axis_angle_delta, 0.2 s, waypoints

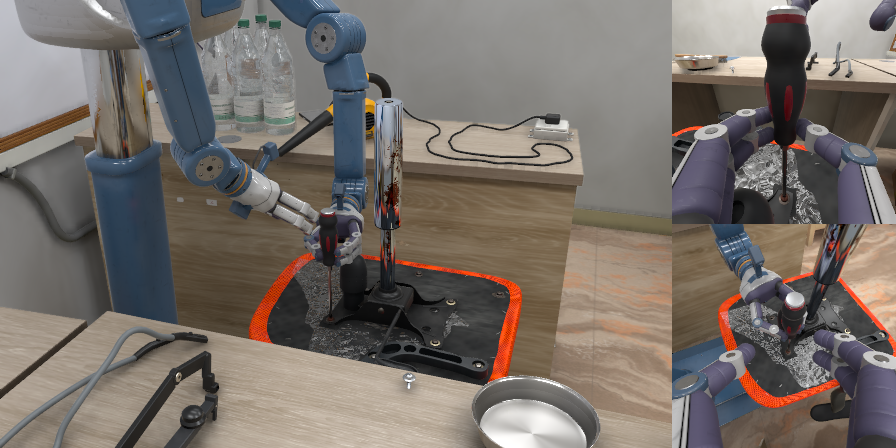R 390 -210 876, 30 67 -68, 93 -37 5, 59, tips 0 -38 145, 12 38 146, -12 38 146. L 433 -142 779, 16 -98 -12, -99 -16 -5, 18, tips 0 19 145, 12 -17 147, -12 -15 147. Camera 831 -1193 1364, -31 85 -42, 94 34 -2

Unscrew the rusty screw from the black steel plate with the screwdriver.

right position: -0.5 0.6 -1.2; rotation: 0.64 -0.28 -0.71 14.7; gripper: 5.9; thumb: 0.0 0.0 0.0; index: 0.0 0.0 0.0; middle: 0.0 0.0 0.0
left position: 0.0 0.0 0.0; rotation: -0.16 -0.23 0.96 0.3; gripper: 0.2; thumb: 0.0 -2.1 -0.8; index: 0.0 2.3 -1.1; middle: 0.0 2.2 -1.0
